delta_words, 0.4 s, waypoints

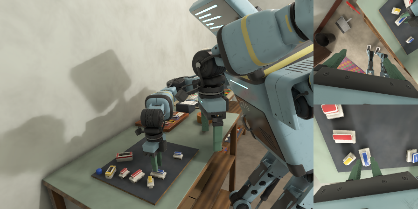R -40 476 691, 0 100 0, 44 0 90, 27. L 132 271 517, 0 100 0, -2 0 100, 110. Base. Camera 539, -3 30 95, 100 9 0

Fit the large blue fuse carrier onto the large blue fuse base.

R down 22 away 1 L right 0 B500500500
